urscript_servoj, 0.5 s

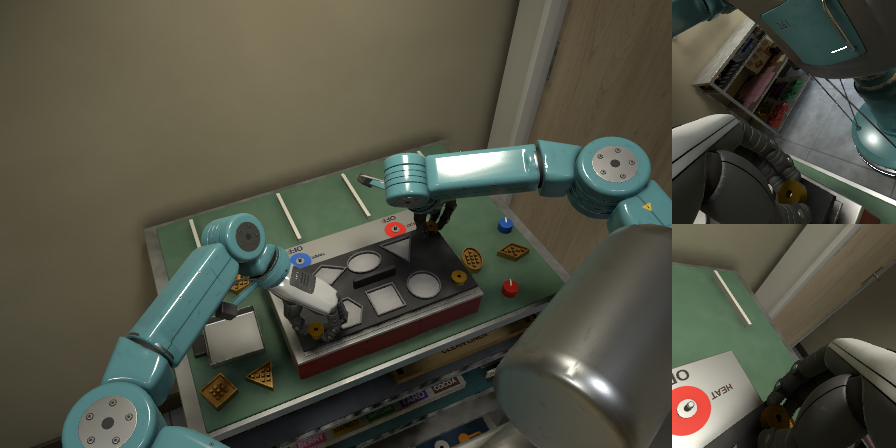R joints 120 5 -105 74 82 -108 132, 591 -89 936, 0 0 -100, 36 -93 1, 19, tips 14 29 124, 24 63 125, 7 63 125. L joints 113 51 -94 98 131 -80 -73, 466 189 936, 0 0 -100, 46 89 0, 19, tips 16 -30 124, 24 -63 125, 6 -63 126. Torso joints 188. Base. Camera 14 309 1683, 64 -23 -73, -37 -93 -3
servoj([2.0928, 0.0817, -1.8331, 1.2885, 1.4329, -1.8795, 2.3027]) # right
rq_move(206) # right
set_thumb([0.014, 0.029, 0.124]) # right
set_index([0.024, 0.063, 0.125]) # right
set_middle([0.007, 0.063, 0.125]) # right
servoj([1.9775, 0.8923, -1.6443, 1.7072, 2.2927, -1.4004, -1.2716]) # left
rq_move(205) # left
set_thumb([0.016, -0.030, 0.124]) # left
set_index([0.024, -0.063, 0.125]) # left
set_middle([0.006, -0.063, 0.126]) # left
set_torso([0.188])
set_base([0.000, 0.000, 0.0000])

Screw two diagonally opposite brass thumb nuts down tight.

servoj([2.1486, 0.3700, -1.8439, 1.7238, 1.2096, -1.4584, 1.7347]) # right
rq_move(184) # right
set_thumb([0.014, 0.025, 0.124]) # right
set_index([0.024, 0.068, 0.125]) # right
set_middle([0.006, 0.068, 0.125]) # right
servoj([2.1196, 1.1215, -1.7691, 2.0914, 1.8854, -0.9553, -0.2891]) # left
rq_move(185) # left
set_thumb([0.017, -0.026, 0.124]) # left
set_index([0.024, -0.068, 0.125]) # left
set_middle([0.006, -0.067, 0.126]) # left
set_torso([0.189])
set_base([0.000, 0.000, -0.0001])
